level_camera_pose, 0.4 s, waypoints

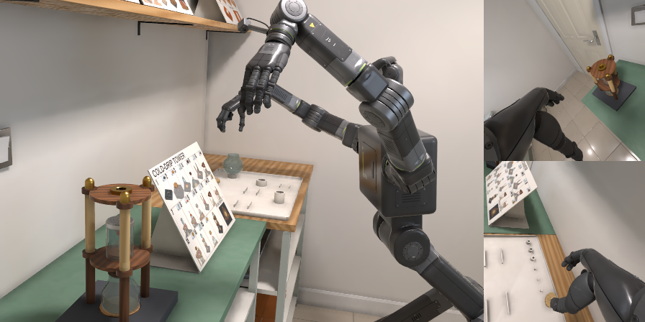R -20 339 1988, -2 100 -1, -87 -2 -49, 66, tips 15 6 125, 23 87 126, 6 87 126, -9 40 66, -21 39 60. L 41 130 1081, 0 100 0, 44 0 90, 96, tips 15 12 123, 21 -106 124, 4 -106 125, -13 -107 122, -28 -104 102. Base. Camera 597, 1 23 97, 100 -6 0
R495585747498600499413498451066t500500500i500500500m500500500r500500500l500500500 L510532520500600500544500590096t500500500i500500500m500500500r500500500l500500500 B500500500

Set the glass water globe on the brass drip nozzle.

R497600782498600499413498451066r500499499 L510533520500600500544500590096
